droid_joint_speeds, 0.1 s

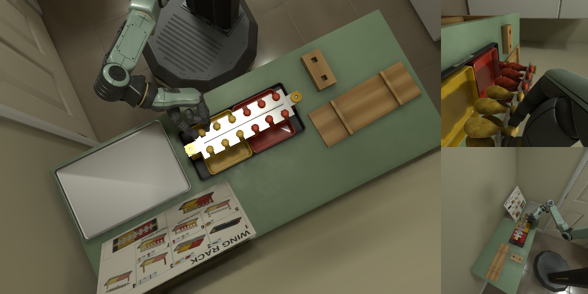R joints -23 15 105 63 -100 -127, 465 388 1011, 35 72 -60, -90 43 0, 5, tips 19 39 148, 21 72 149, 8 54 75, -14 51 67. Torso joints 695. Base. Camera 564 535 2028, -9 -8 -99, -56 83 -1

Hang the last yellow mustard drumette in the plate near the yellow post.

[-0.02, 0.02, -0.02, -0.01, -0.01, 0.01, 1.00, 0.000, 0.000, 0.000, 0.000, 0.000, 0.000, 0.000, 0.000, 0.000, 0.000, 0.000, 0.000, 0.000, 0.000, 0.000, 0.00]
